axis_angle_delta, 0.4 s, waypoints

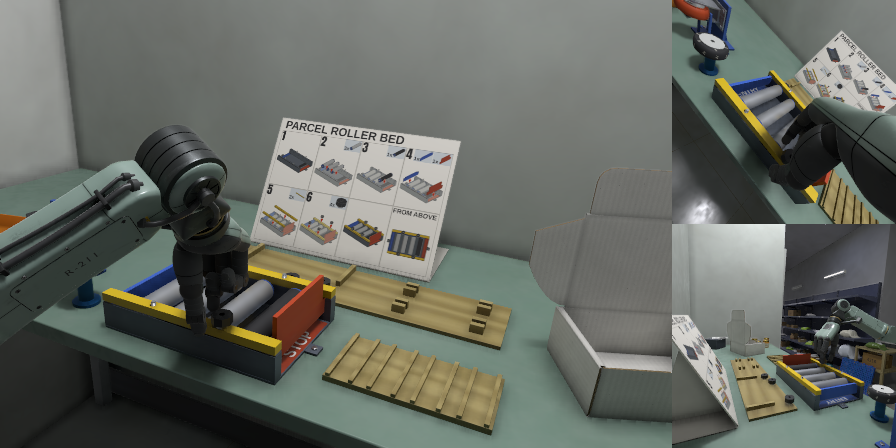R 486 -71 906, -1 0 -100, 90 44 -1, 24, tips 20 27 148, 19 88 150, 8 52 89, -13 49 79. Camera 15 -529 1283, 81 46 -35, 51 -86 6

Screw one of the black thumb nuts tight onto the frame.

position: 1.7 -1.5 -0.4; rotation: 0.00 -0.05 -1.00 6.5; gripper: 2.3; thumb: 0.0 0.0 0.0; index: 0.0 -0.3 0.0; middle: 0.0 0.0 0.0; ring: 0.0 0.0 0.0
